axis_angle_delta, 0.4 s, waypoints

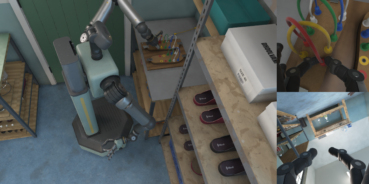R -78 -311 412, -99 9 -7, -11 -95 30, 22, tips 0 -21 145, 23 103 129, 0 19 147, -23 103 129. L 573 135 842, 57 10 -82, 0 -99 -12, 5, tips 0 12 144, 23 -84 143, 0 -11 147, -23 -84 143. Base. Camera -141 -899 2089, 26 47 -84, 90 -42 4

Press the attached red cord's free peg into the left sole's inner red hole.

right position: 0.0 0.0 0.0; thumb: 0.0 0.0 0.0; index: 0.0 0.0 0.0; middle: 0.0 0.0 0.0; ring: 0.0 0.0 0.0
left position: -0.2 -0.3 -1.9; rotation: -0.31 0.94 -0.12 0.4; gripper: 0.0; thumb: 0.0 -3.5 -2.4; index: 0.0 0.6 0.3; middle: 0.0 4.9 -4.2; ring: 0.0 0.3 0.2
base: 0.0 0.0 0.0
